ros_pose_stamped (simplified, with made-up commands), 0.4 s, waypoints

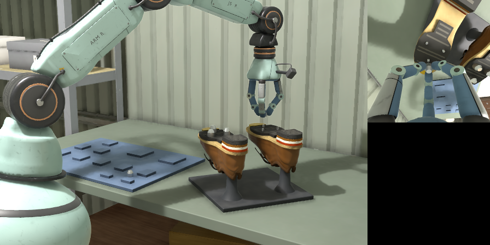R 534 -270 980, 0 0 -100, -78 63 0, 13, tips 0 -15 146, 13 7 146, -12 7 146. Base. Camera -780 -982 1295, 78 59 -23, 60 -80 -1
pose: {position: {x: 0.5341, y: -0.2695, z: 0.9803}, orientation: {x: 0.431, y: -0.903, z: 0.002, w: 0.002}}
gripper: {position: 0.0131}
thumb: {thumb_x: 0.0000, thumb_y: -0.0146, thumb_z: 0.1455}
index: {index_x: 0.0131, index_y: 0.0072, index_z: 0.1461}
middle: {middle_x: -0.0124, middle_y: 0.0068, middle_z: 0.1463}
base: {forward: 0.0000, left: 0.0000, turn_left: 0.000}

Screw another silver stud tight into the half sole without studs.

pose: {position: {x: 0.5340, y: -0.2705, z: 0.9625}, orientation: {x: 0.437, y: -0.899, z: 0.001, w: 0.002}}
gripper: {position: 0.0006}
thumb: {thumb_x: 0.0000, thumb_y: -0.0071, thumb_z: 0.1419}
index: {index_x: 0.0038, index_y: 0.0016, index_z: 0.1411}
middle: {middle_x: -0.0014, middle_y: 0.0018, middle_z: 0.1413}
